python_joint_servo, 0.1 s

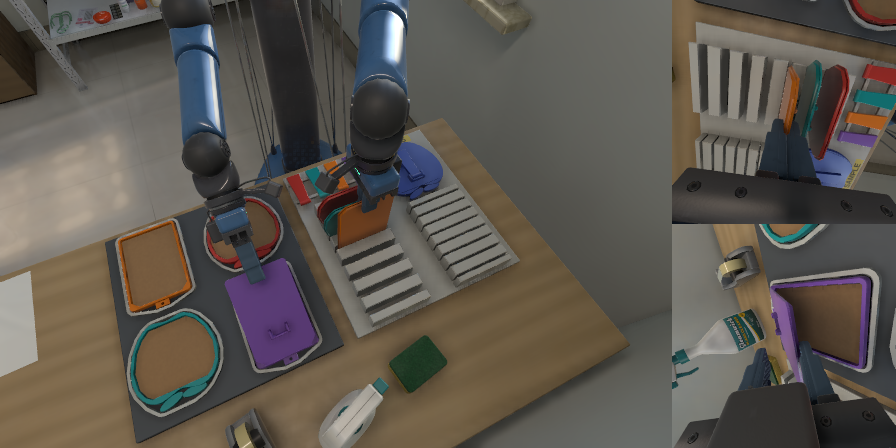R joints 4 4 81 15 -37 70, 624 -217 125, 76 11 -64, -64 -8 -77, 36. L joints -22 30 68 0 -98 120, 575 13 183, 0 0 -100, -99 -14 0, 5. Torso joints 828. Base. Camera 901 -142 741, -47 14 -87, 29 96 0
right.servo_j([0.067, 0.069, 1.417, 0.265, -0.641, 1.229])
right.gripper.move(0.036)
left.servo_j([-0.390, 0.526, 1.193, -0.003, -1.716, 2.102])
left.gripper.move(0.005)
torso.move(0.828)
base.move(0.000, 0.000, 0.000)

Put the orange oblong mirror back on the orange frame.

right.servo_j([0.064, 0.091, 1.360, 0.222, -0.690, 1.257])
left.servo_j([-0.387, 0.531, 1.241, 0.006, -1.774, 2.100])
left.gripper.move(0.000)
